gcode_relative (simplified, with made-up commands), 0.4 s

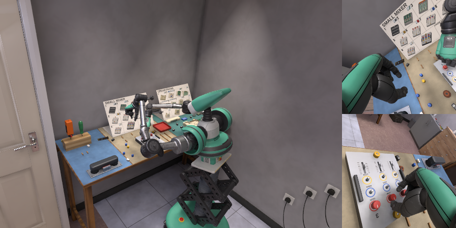R 503 150 67, 1 2 -100, -55 84 1, 13, tips 15 27 124, 15 67 125, 6 44 73, -10 40 66, -22 39 60. L 473 330 291, 0 0 -100, -98 17 0, 13, tips 16 -27 124, 15 -67 125, 6 -44 74, -10 -40 66, -21 -39 59. Base. Camera -560 1319 1065, 52 -72 -45, -78 -62 8

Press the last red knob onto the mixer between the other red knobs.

T1 G91 G1 X0.2 Y0.0 Z1.6 A0.0 B0.0 C0.0 S8.5
T1 M100 (thumb) -0.1 4.3 0.0
T1 M100 (index) 0.2 -2.6 0.1
T2 G91 G1 X0.0 Y0.0 Z0.0 A0.0 B0.0 C0.0 S13.6
